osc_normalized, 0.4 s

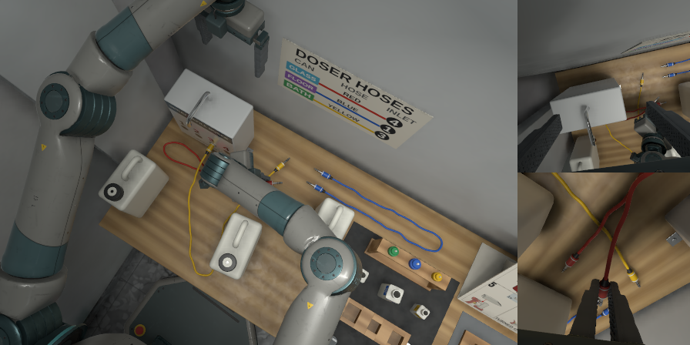R 627 61 907, 32 -31 -90, 78 62 6, 14. L 753 242 1263, 0 0 -100, 0 -100 0, 128. Camera 422 -56 2000, 20 13 -97, 57 -82 0

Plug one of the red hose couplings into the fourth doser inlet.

[-0.176, 0.280, 0.104, 0.056, -0.066, 0.460, 1.00, 0.000, 0.000, 0.000, 0.000, 0.000, 0.000, -1.00]
